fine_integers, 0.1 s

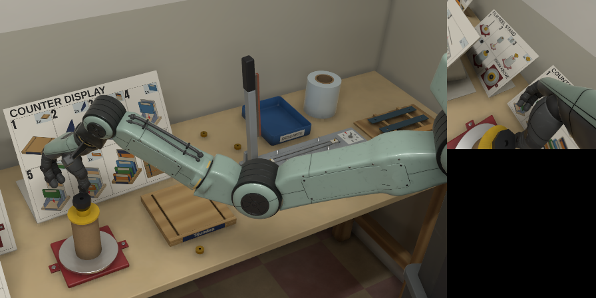R 333 763 190, 0 0 -100, 64 77 0, 54, tips 8 19 148, 30 91 149, 8 92 150, -13 49 80. Camera -741 519 1101, 80 -8 -60, -7 -100 4
33334,76278,18962,-10643,-29539,71,5368,774,1874,14775,3048,9126,14947,823,9179,14983,-1347,4863,7955

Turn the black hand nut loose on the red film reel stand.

30908,77054,18902,-11557,-29219,-52,4496,1972,2780,14803,3097,9125,14945,820,9183,14979,-1346,4870,7913
